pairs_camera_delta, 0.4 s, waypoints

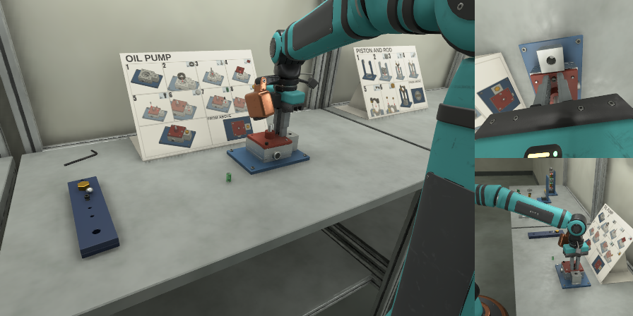R 123 -78 830, -4 89 45, 56 39 -73, 15. Camera 375, 3 -89 -45

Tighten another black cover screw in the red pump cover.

position x=+0 y=+0 z=-1 rotation rx=+1.5 ry=-45.9 rz=-23.4
